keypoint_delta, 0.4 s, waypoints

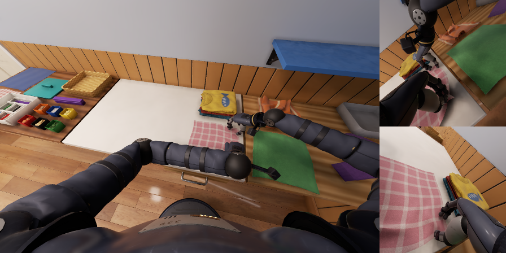R 241 561 394, -2 100 3, -64 -4 77, 34, tips 15 22 125, 24 71 125, 6 71 125, -10 40 66, -22 39 60. L 198 534 219, 8 100 1, -35 4 -94, 0, tips 17 -44 122, 24 -56 125, 6 -51 123, -11 -43 56, -22 -42 51. Base. Head 0 53. Camera 1377, 0 80 60, 100 0 0

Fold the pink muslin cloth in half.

R496505506503497493509502486t501501500i500500500m500500500r500500500l500500500 L500500501499501495502500504t501486494i498510497m500506497r500500500l500500500
